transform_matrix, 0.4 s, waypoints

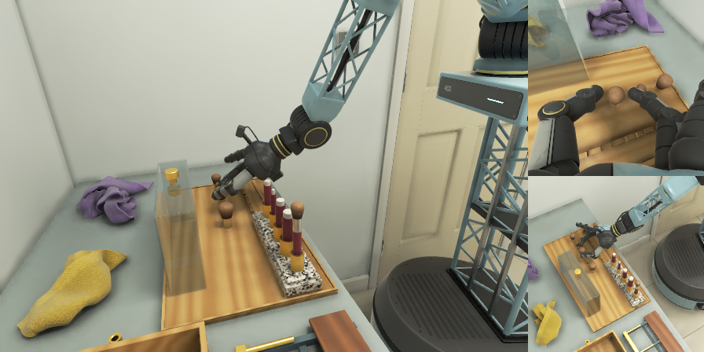R 825 137 67, 81 -7 -58, -9 -100 0, 39, tips 0 -33 176, 30 125 157, 0 30 178, -30 123 159. Base. Camera 697 876 417, 2 -92 -40, -100 -1 -4
matrix: 0.579 -0.087 0.811 0.825 -0.050 -0.996 -0.071 0.137 0.814 0.000 -0.581 0.067; gripper: 0.039; thumb: 0.000 -0.033 0.176; index: 0.030 0.125 0.157; middle: 0.000 0.030 0.178; ring: -0.030 0.123 0.159
base: 0.000 0.000 0.000

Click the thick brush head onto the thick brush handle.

matrix: 0.579 -0.086 0.811 0.826 -0.050 -0.996 -0.071 0.137 0.814 0.001 -0.581 0.064; gripper: 0.030; thumb: 0.000 -0.029 0.176; index: 0.030 0.124 0.157; middle: 0.000 0.024 0.178; ring: -0.030 0.125 0.156
